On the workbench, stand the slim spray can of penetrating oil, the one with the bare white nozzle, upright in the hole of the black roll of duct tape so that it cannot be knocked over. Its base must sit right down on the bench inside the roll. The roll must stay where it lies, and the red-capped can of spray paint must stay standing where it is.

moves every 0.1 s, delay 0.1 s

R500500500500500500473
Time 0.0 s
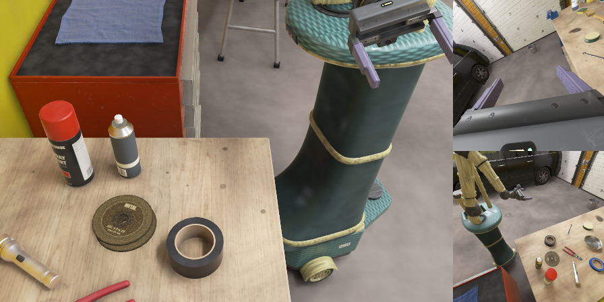C546 R572589379523529407405528485110e577505470

R495502500501501500500
R488505501503502500500
R475510502505504501500
R461516503508506501500
R452520505509508501500
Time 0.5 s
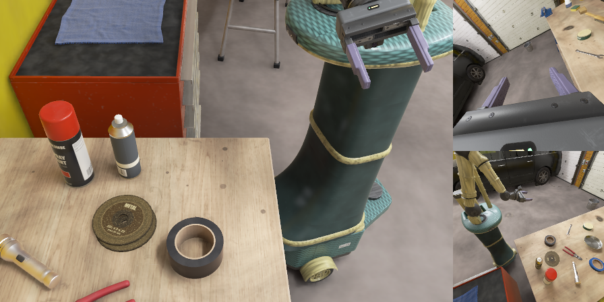C546 R561594380518536408404528493083e575506468

R449523507510510502500
R450524510509510502500
R451524513508511502500
R450525516508512502500
R452525518507512502500
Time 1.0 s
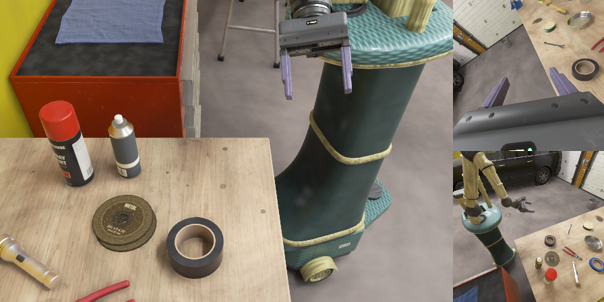C546 R533607386498551414404524516083e568510459

R453525519506512503500e490513478
R453525520506512503500e489515476
R453525520505513503500
R453525521505513503500
R454525522505513503500
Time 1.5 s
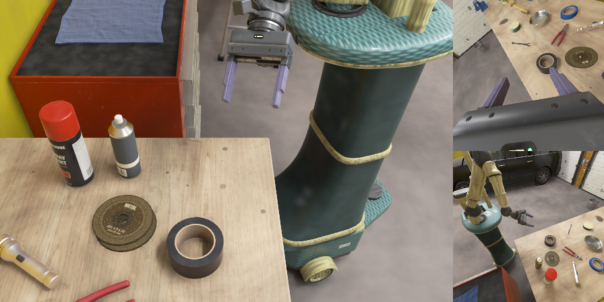C546 R507622397476559423410516540083e560519446

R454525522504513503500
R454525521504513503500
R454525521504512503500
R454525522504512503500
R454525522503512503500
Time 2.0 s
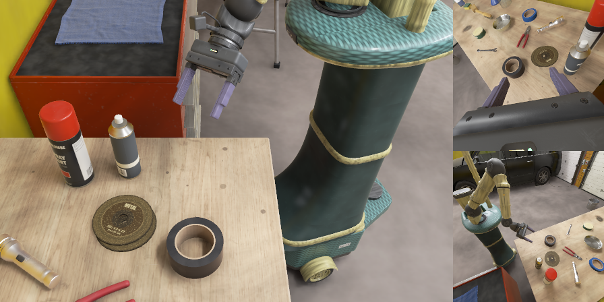C546 R481636409456563436422508562083e547532434

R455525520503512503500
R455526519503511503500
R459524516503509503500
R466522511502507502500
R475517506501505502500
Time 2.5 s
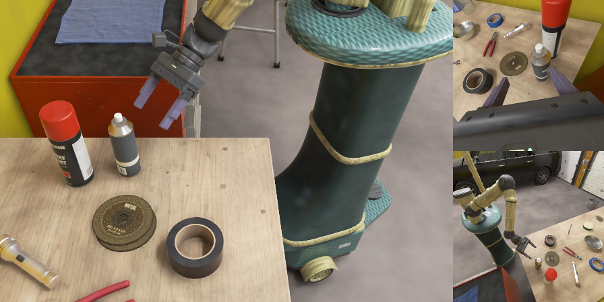C546 R458650418442563448434501575083e534549427

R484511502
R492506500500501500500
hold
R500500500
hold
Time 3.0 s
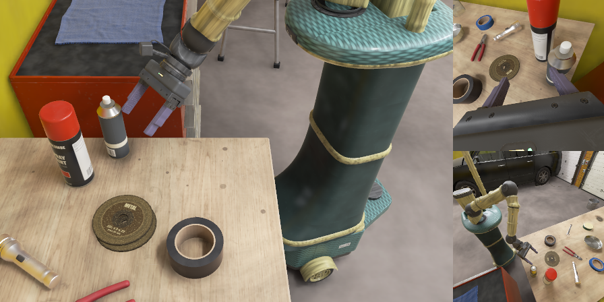C546 R453653419441563450436500577083e531554426

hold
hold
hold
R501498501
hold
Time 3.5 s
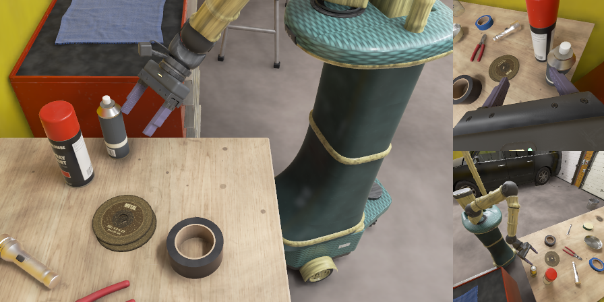C546 R453653420440563450436500577083e531553427

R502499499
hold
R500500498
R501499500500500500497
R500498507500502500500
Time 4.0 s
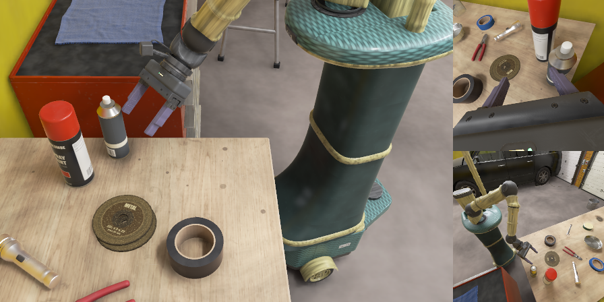C546 R454652419441563450435500576080e531553427

R496498514500503500500
R491497523500503500500
R487497529500504500500
R486498528500504500500
R486499522500503500500
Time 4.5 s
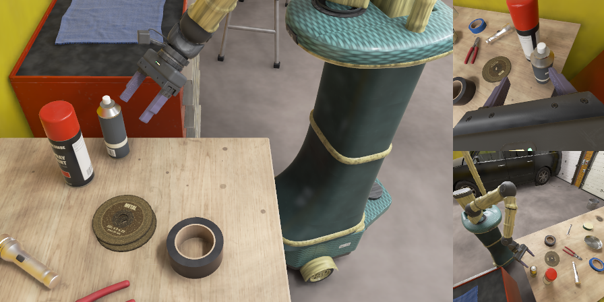C546 R449651431438563454441500581080e526553430

R489501513
R493502506500501500500
hold
hold
hold
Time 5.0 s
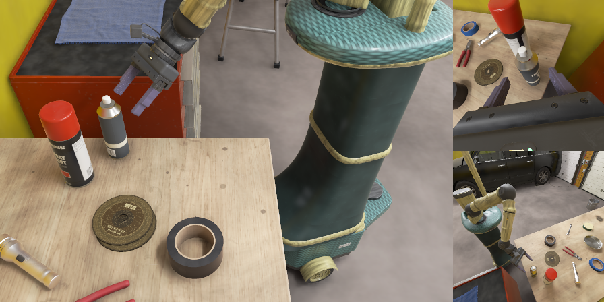C546 R445652434437563455442500582080e523554432

hold
hold
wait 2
R496504496
R490510492
R483518488
